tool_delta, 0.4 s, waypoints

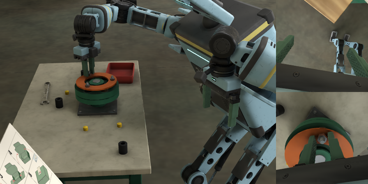R -217 684 1594, 0 100 1, 61 -1 79, 25. L 216 567 1020, 0 100 0, -43 0 90, 110. Base. Camera 817, -1 44 90, 100 2 0

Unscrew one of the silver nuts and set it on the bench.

R500500500500500567500 L500500500
